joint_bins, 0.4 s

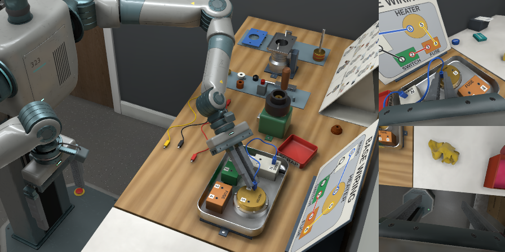R joints 110 69 -86 125 -70 104 -120, 438 -365 263, 0 0 -100, 0 -100 0, 128. L joints 88 33 -106 104 31 -45 74, 761 55 78, 70 -36 -61, -46 -89 0, 11. Torso joints 706. Base. Camera 1068 -912 1245, -34 64 -69, 89 46 0

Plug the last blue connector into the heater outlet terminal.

129 127 128 126 129 129 127 255 129 125 122 122 132 132 128 0 125 128 128 128
